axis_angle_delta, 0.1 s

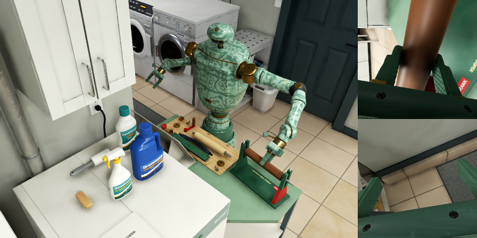R 243 -526 875, 75 -16 -65, -20 -98 0, 110. L 447 633 968, 68 -11 -72, -72 9 -69, 43. Base. Camera 1534 1066 2098, -56 -55 -61, -71 71 1

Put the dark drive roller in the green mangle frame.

right position: 0.0 0.0 0.0
left position: -0.1 0.0 -2.6; rotation: 0.50 -0.55 0.66 0.1; gripper: 3.3
base: 0.0 0.0 0.0
